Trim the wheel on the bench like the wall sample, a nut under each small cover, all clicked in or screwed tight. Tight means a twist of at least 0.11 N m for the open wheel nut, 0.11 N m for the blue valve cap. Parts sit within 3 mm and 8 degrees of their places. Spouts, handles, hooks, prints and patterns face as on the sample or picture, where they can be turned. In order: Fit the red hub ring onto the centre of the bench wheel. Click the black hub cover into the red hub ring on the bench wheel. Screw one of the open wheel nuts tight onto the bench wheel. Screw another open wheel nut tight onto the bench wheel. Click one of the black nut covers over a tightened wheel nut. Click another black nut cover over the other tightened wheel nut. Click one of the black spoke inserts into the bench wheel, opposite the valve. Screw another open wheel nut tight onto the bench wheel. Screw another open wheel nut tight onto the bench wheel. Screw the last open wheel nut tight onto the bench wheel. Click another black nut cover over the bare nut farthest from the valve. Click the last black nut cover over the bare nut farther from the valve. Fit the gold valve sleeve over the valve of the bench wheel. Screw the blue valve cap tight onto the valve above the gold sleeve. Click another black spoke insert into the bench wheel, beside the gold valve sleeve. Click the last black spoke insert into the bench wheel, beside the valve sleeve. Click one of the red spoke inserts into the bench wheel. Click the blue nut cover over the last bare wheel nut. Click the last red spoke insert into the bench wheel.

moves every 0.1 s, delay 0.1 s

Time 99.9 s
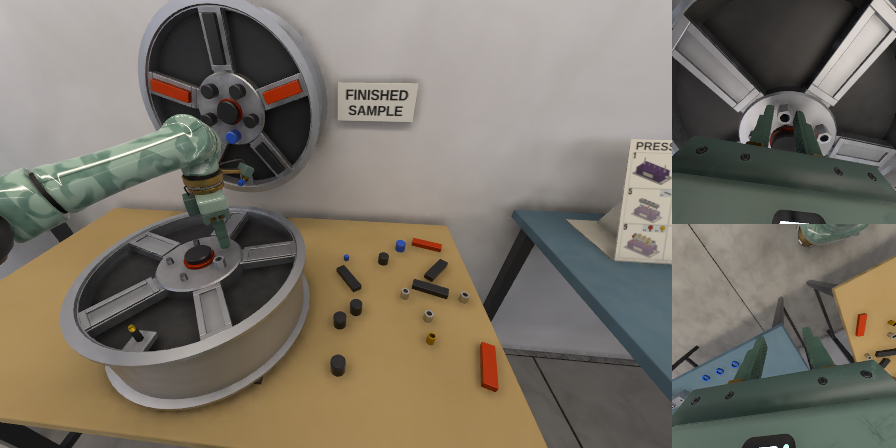C535 R622565255500600500407500536050e631538189 L436587360500600501568501427028e390543304 E521534

L500500499500448500500e500492500
L500500499500447499500
L500499500500447499500
L499499500500448500500
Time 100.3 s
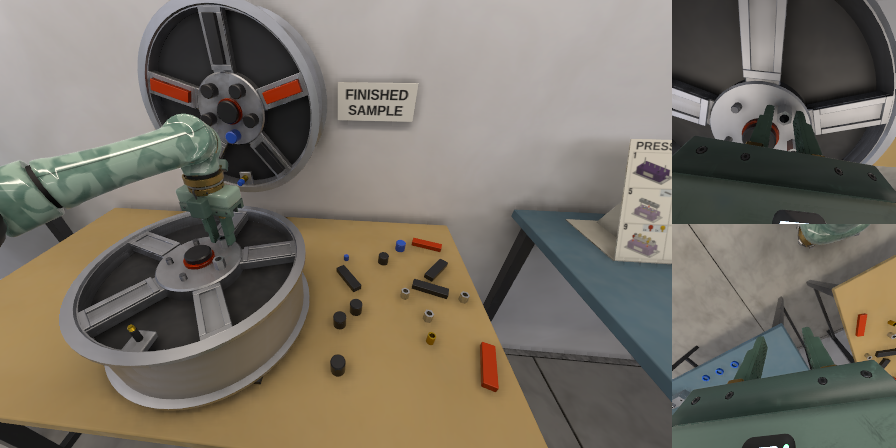C535 R622564254500600500407500536050e631538189 L436587360501600501600499499028e389540304 E521534

L500499499500448500500
L500500499500448500500
L500500500500447500500e500492499
L500499500500447500500
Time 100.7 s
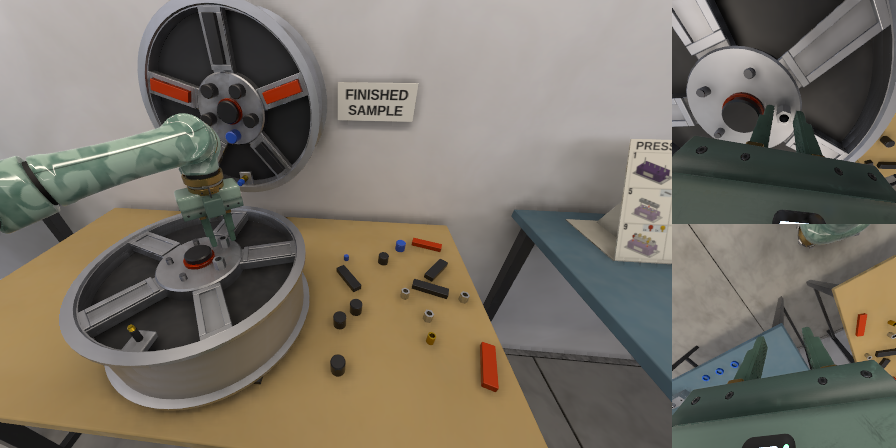C535 R622564255500600500407500536050e631538189 L436587360500600501570499571028e389537304 E521534

L500499499500448500500
L500500499500448500500
L500500500500448500500
L500499500500448500500
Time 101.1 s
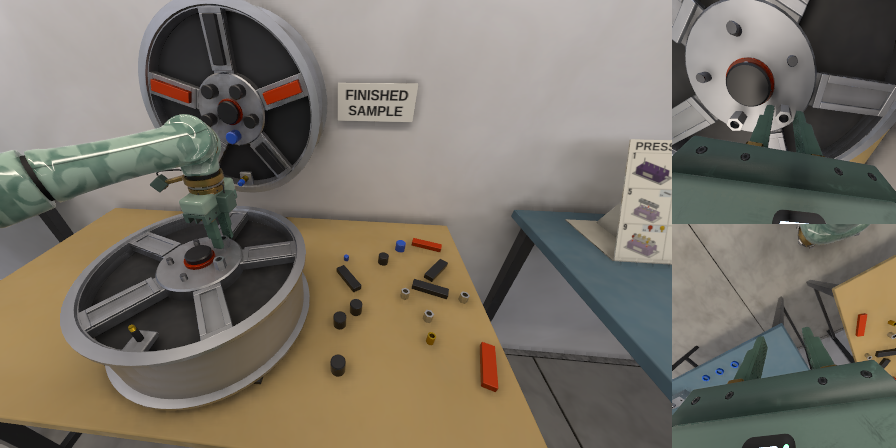C535 R622565255500600500407500536050e631538189 L436588360500600501497499600028e390535304 E521534

L500499499500448500500
L500500499500448500500e500492499
L500499500500448500500
L500499500500447500500
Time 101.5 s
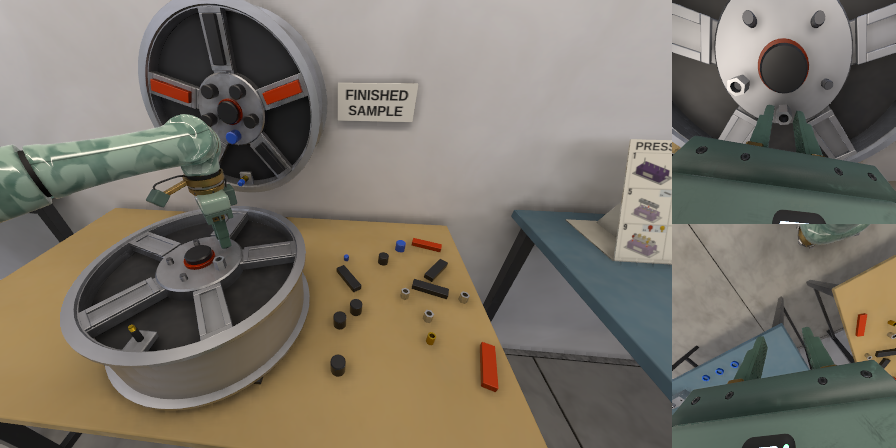C535 R622565255500600500407500536050e631538189 L436587360500600501426500568028e390532304 E521534

L499500499501447499500
L499499499501448500500
L500499499500448500500e501492500
L501500500500447499500
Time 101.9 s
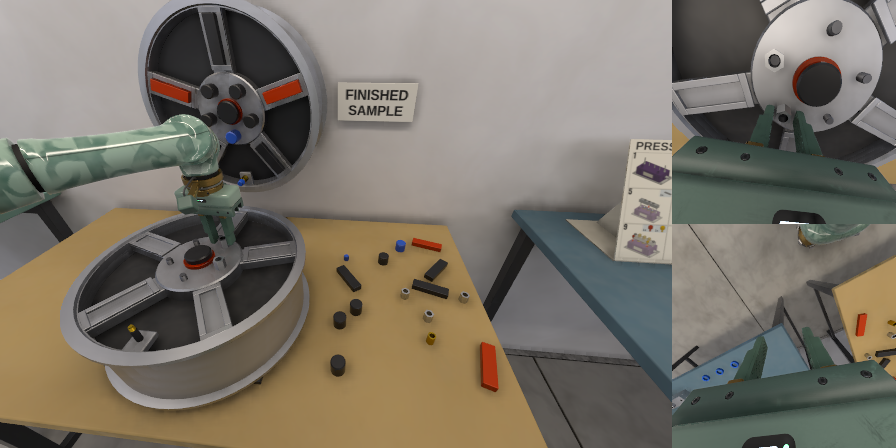C535 R622565255500600500407500536050e631538189 L436587360500600501400500493028e390530303 E521534

L500500500500448499500
L499500500500452500500
L500499500500470500500
L500499499500490500500
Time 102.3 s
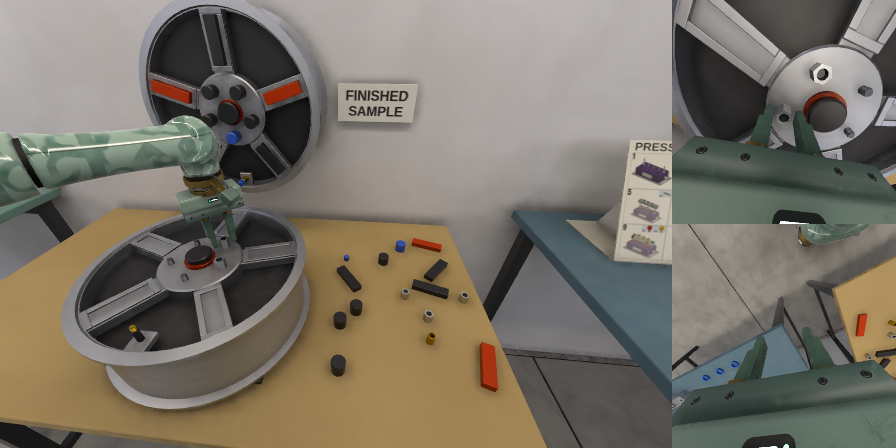C535 R622565255500600500407500536050e631538189 L436588361500600501430501428028e391528303 E521534

hold
L499499499500500500472
hold
hold
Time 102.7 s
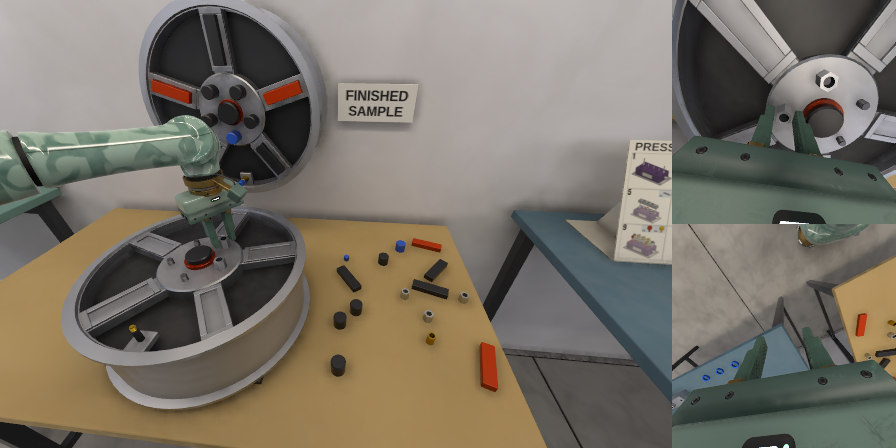C535 R622565255500600500407500536050e631538189 L436588361500600501433501425018e390528303 E521534

hold
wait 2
L500500500500523500500e501499500
L500500500500545500500
L500500500500551500500
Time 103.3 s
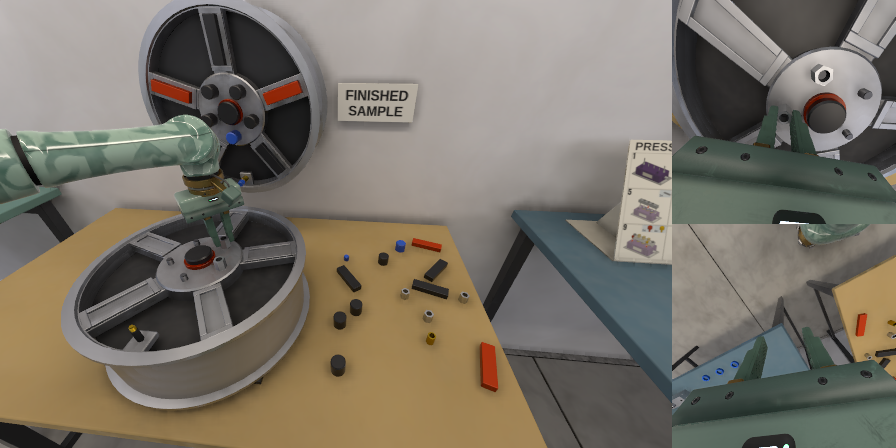C535 R622565255500600500407500536050e631538189 L436587361500600501412501452018e390528303 E521534

L500500500500552500500
L500500499500553500500
L499500499500553500500
L499499500500552501500
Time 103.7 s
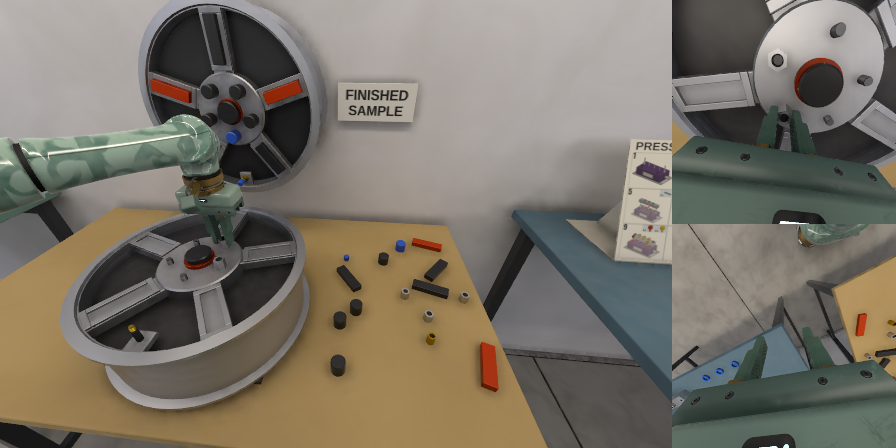C535 R622565255500600500407500536050e631538189 L436588360501600501405501530018e390532303 E521534

L499499500500552501500
L499499500500552500500e500504501
L499499500500552500500
L499499500501553500500
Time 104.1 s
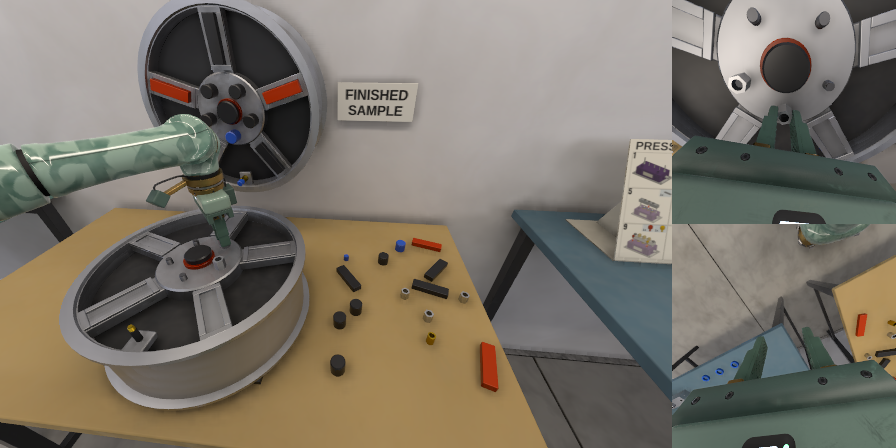C535 R622564254500600500407500536050e631538189 L436587360501600500455500589018e389534303 E521534

L499499500501553500500
L499499500500552501500
L499499500500552501500e500503500
L499499500501552500500
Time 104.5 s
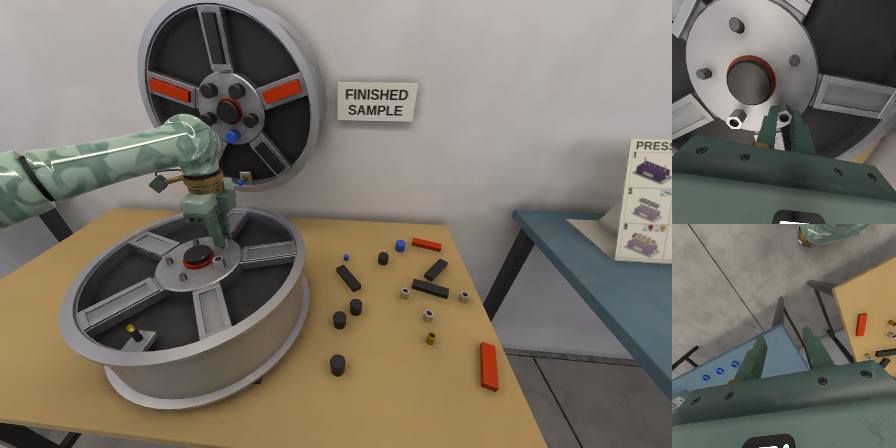C535 R622564255500600500407500536050e631538189 L436587360501600500534499594018e389537304 E521534

L499499500501552500500
L499499500500553501500
L499499500501553501500
L499499500501552500500
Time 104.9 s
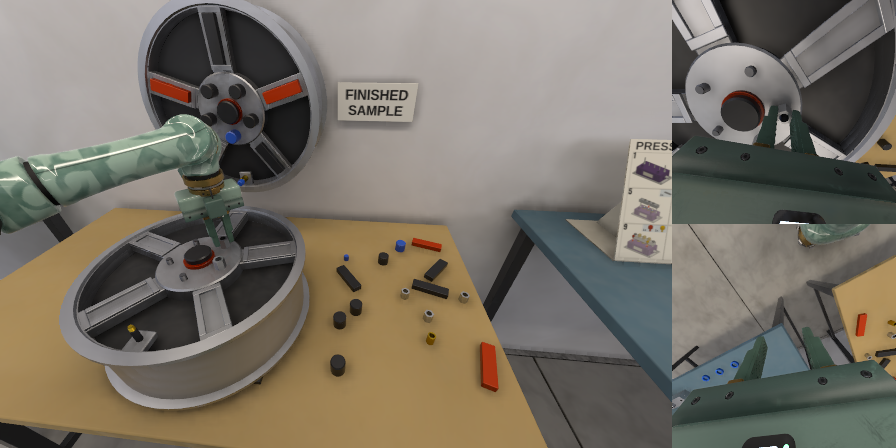C535 R622565255500600500407500536050e631538189 L436588360500600501591499541018e389539304 E521534

L499499501500552500500e500502500
L499499501500552500500
L499499501501553500500
L499499501501553500500
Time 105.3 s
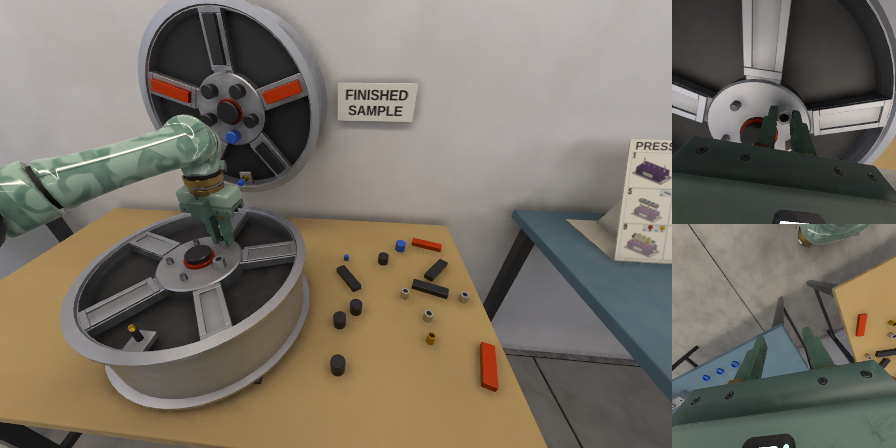C535 R622565255500600500407500536050e631538189 L436588360501600501593500463018e389541304 E521534

L499499500500552501500
L499499500500552501500
L499499501500549500510
L499499500501531500500
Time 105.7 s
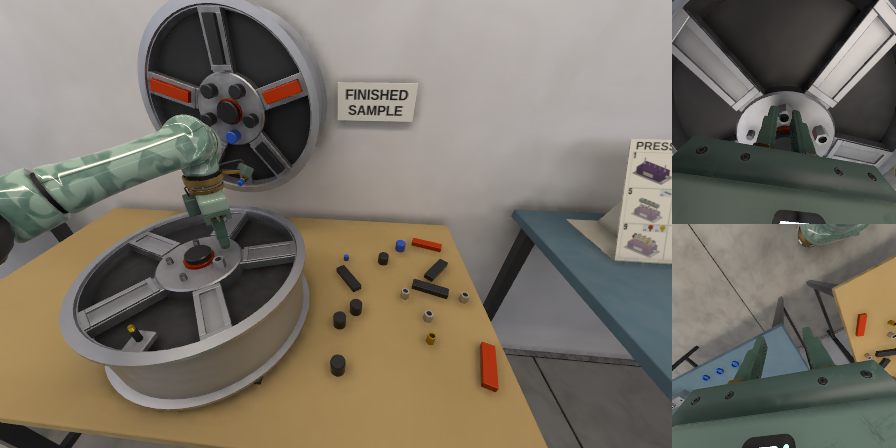C535 R622565255500600500407500536050e631538189 L436588360500600501540500408026e390544304 E521534

L500499500
hold
hold
hold
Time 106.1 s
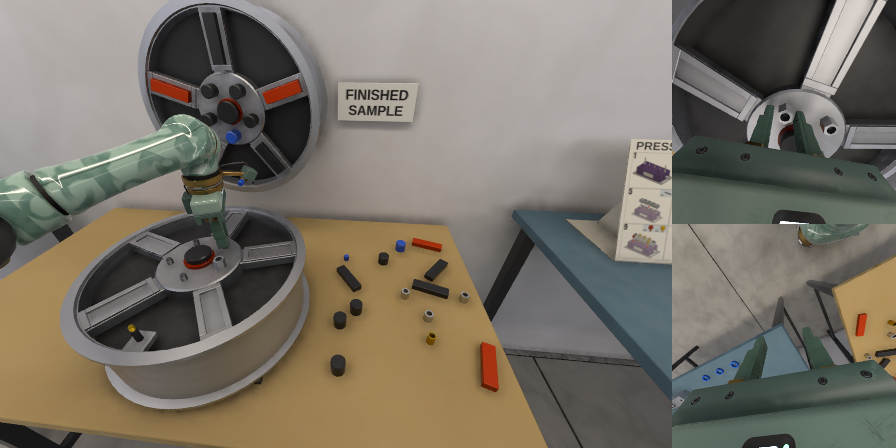C535 R622565255500600500407500536050e631538189 L436587360500600501531501405028e390545304 E521534

hold
L500500499500478500500e500494500
L500500499500455500500
L500499500500448500500
L500500500500448499500
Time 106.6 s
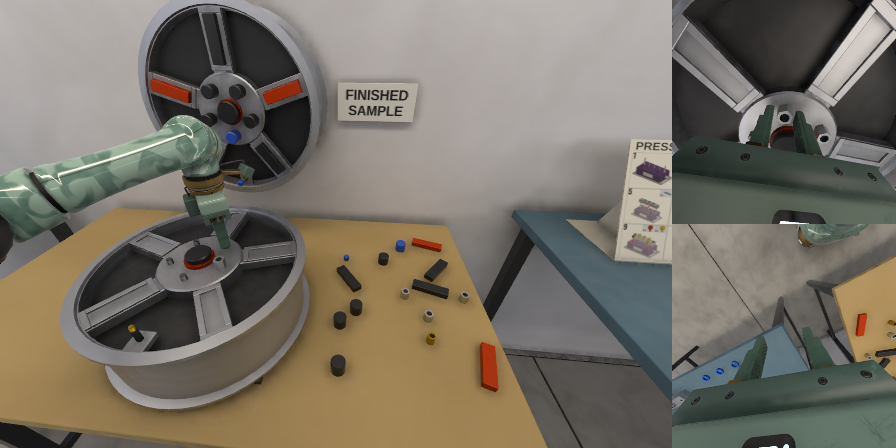C535 R622565255500600500407500536050e631538189 L436588360500600501568501427028e390542304 E521534

L500500500500448499500
L499499499500447500500
L500499499500447500500
L500500499500448500500e500493500
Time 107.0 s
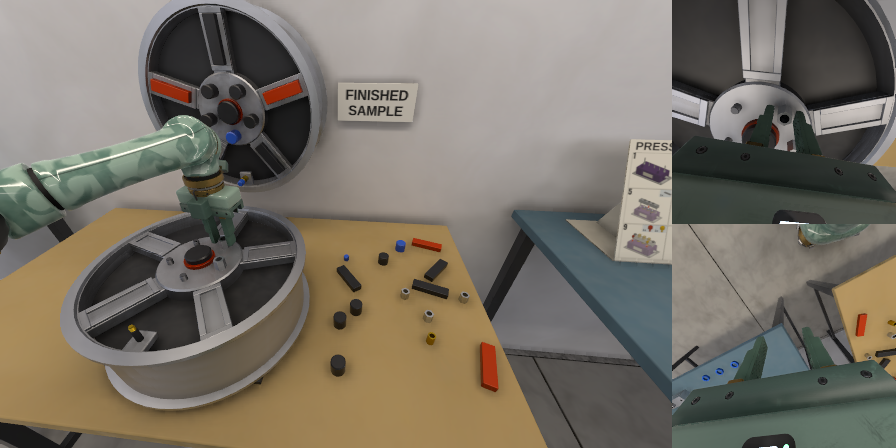C535 R622565255500600500407500536050e631538189 L436588360500600501600500499028e390541304 E521534

L500499500500448500500
L500499500500448500500
L500499499500448500500
L500499499500447500500
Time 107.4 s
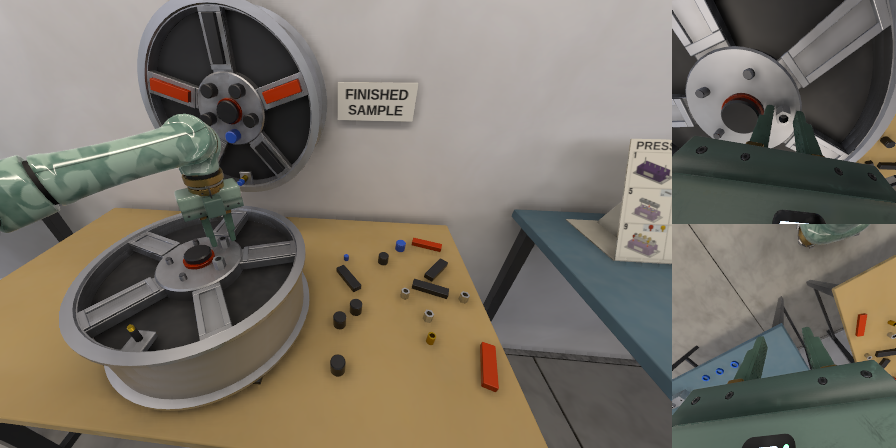C535 R622564254500600500407500536050e631538189 L436587360500600501570499571028e389538304 E521534

L500500499500447500500e500492499
L500500500500448500500
L500499500500448500500
L500499499501448500500
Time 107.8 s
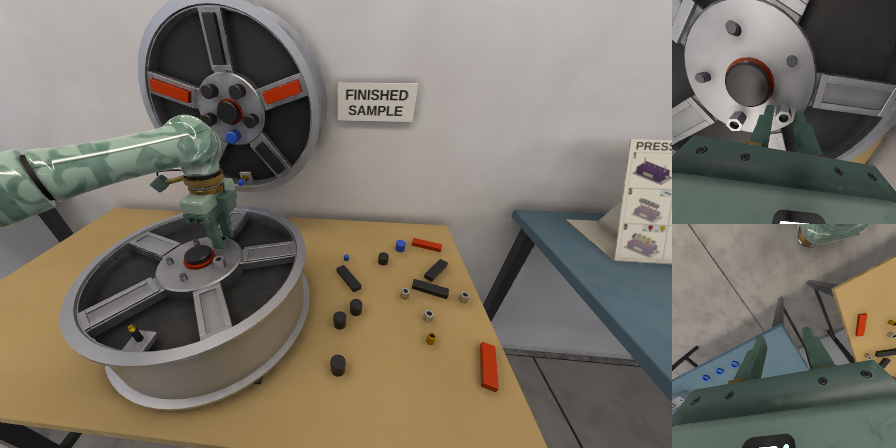C535 R622565255500600500407500536050e631538189 L436588360500600500497500600028e390535304 E521534

L500500499500448500500
L500500500500447499500
L500499500500448499500e500492499
L499499499500448500500
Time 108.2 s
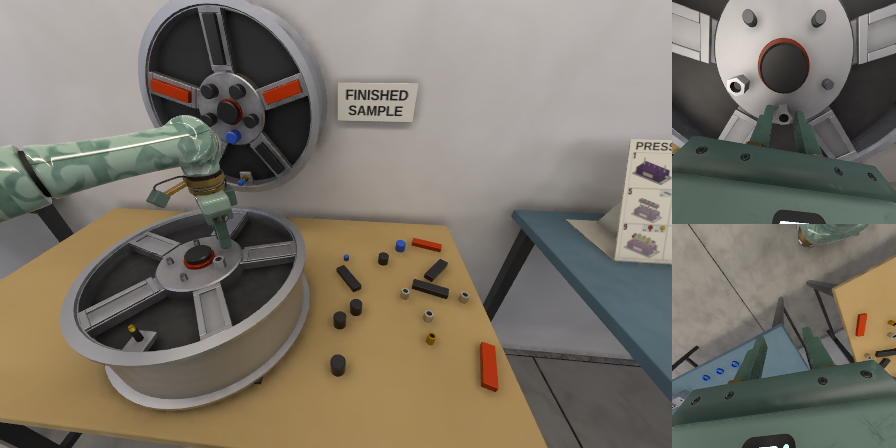C535 R622565255500600500407500536050e631538189 L436588360501600501426500567028e390533303 E521534

L500499499500447500500
L500500500500448500500
L500500500500448500500
L499499500500447500500
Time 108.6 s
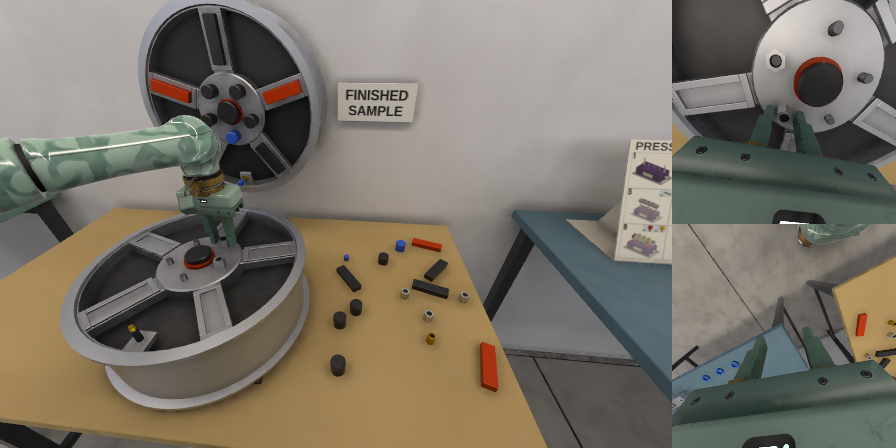C535 R622565255500600500407500536050e631538189 L436588360500600501400500494028e390530303 E521534

L500499499500448500500e502491498
L500499499500452500500
L500499499500470500500
hold
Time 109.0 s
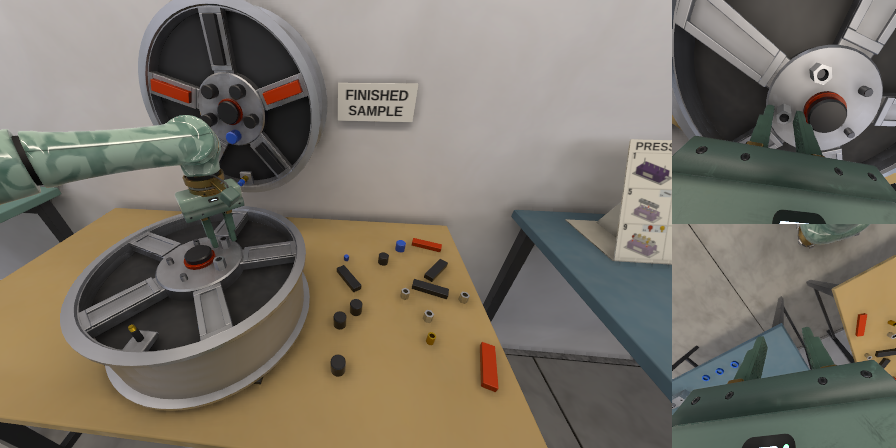C535 R622565255500600500407500536050e631538189 L436588360500600501430501428028e391527303 E521534

L500500500501498500500
L500500500501500500472
hold
hold
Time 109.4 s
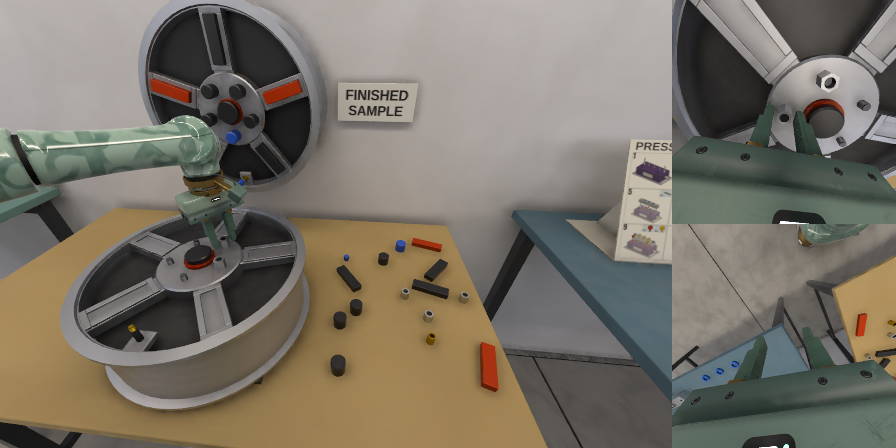C535 R622565255500600500407500536050e631538189 L436588360500600501433501425018e391527303 E521534

hold
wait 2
L500500500500523500500
L500500500500546500500
L500500499500553500500
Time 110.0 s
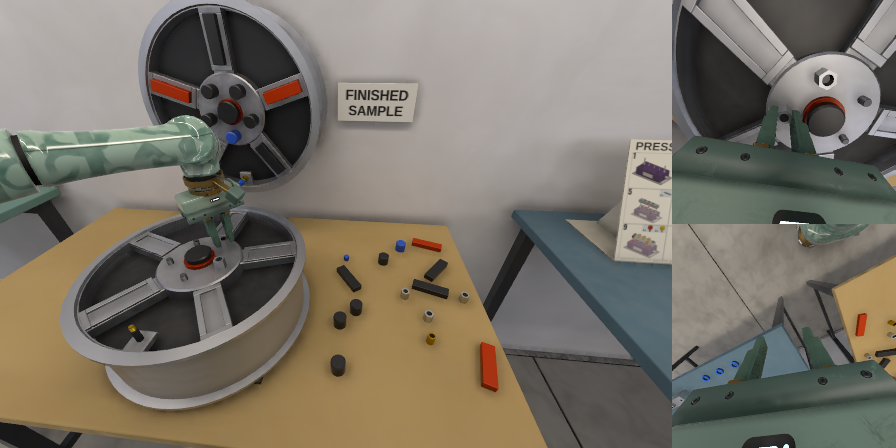C535 R622565255500600500407500536050e631538189 L436588361500600501417501444018e390529303 E521534

L500500499500553500500
L500500499499554500500
L500500500499554500500e500502500
L499499500500554500500
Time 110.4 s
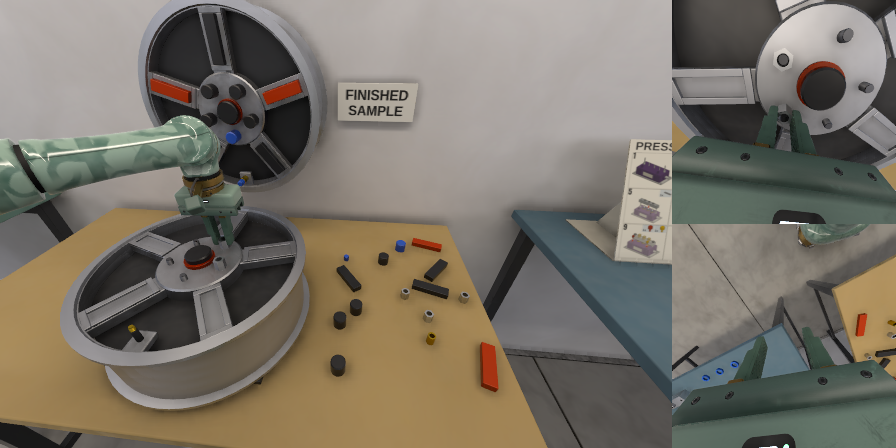C535 R622565255500600500407500536050e631538189 L436588360501600501403501523018e390532303 E521534

L499499500500554501500
L499499500500554501500
L499499500501553500500
L499499500501553500500
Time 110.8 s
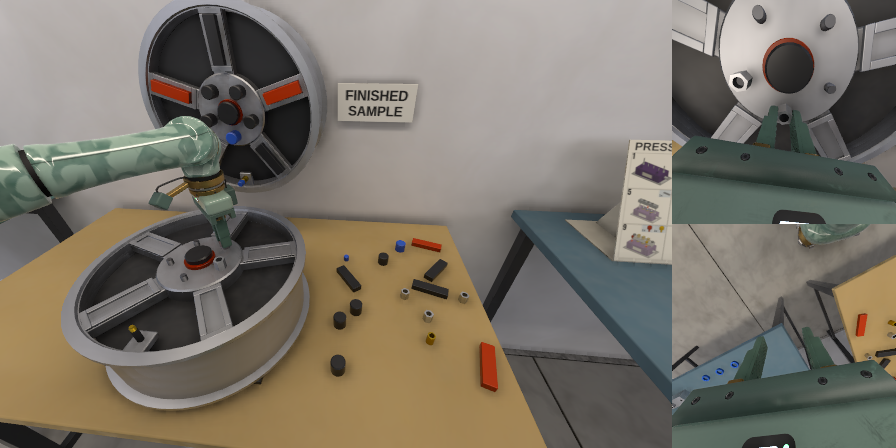C535 R622565255500600500407500536050e631538189 L436588361501600501451500587018e389535304 E521534

L499499500500554501500
L499499500500554501500
L499499500501554500500
L499499500501554500500e499504500
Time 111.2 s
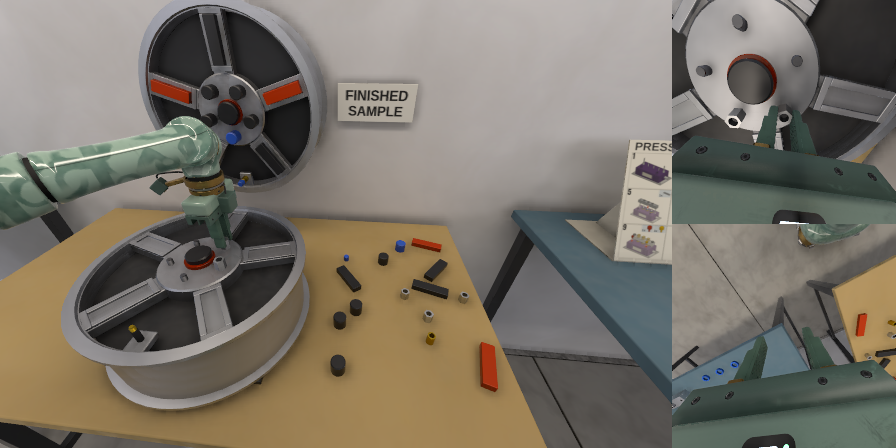C535 R622565255500600500407500536050e631538189 L436588360501600500530499595018e389538304 E521534

L499499500500554501500
L499499500501554501500
L499499500501554500500
L499499501500554500500
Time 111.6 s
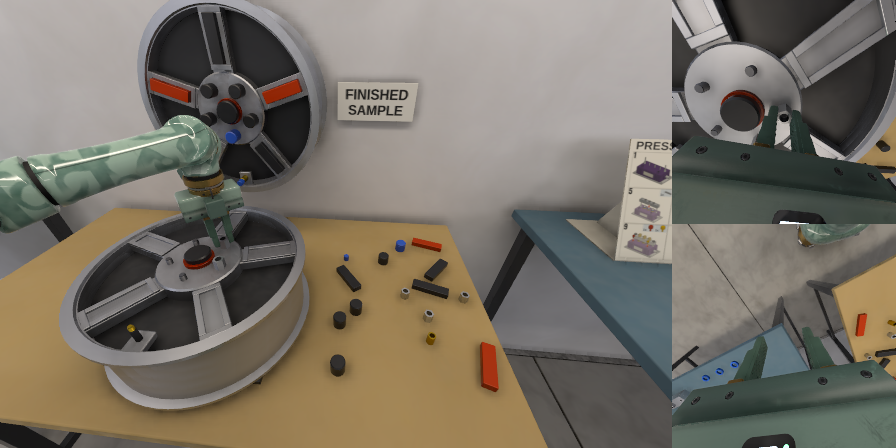C535 R622564255500600500407500536050e631538189 L436588360500600501591499542018e389540304 E521534

L499499501500553500500e501502501
L499499501501553500500
L499499501501551500500
L499499501500539500500
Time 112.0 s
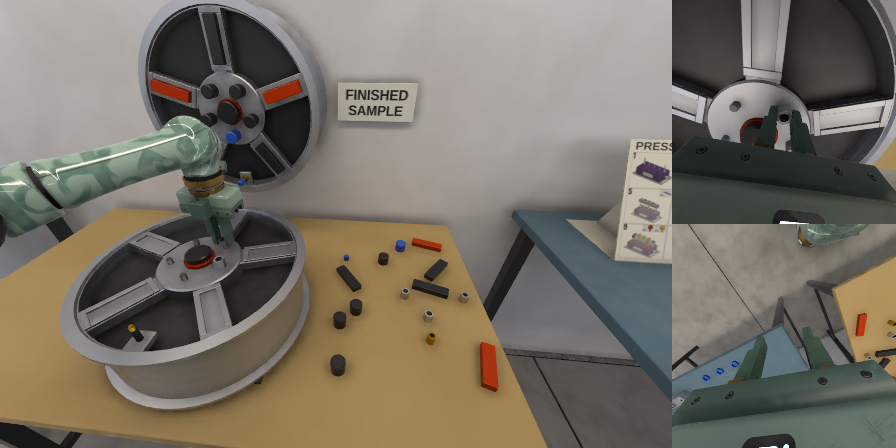C535 R622565255500600500407500536050e631538189 L436588360501600501593500463018e389542304 E521534

L499499501500525500500
L499499501501519500500
L499499500501518500500
L499499500500518500500
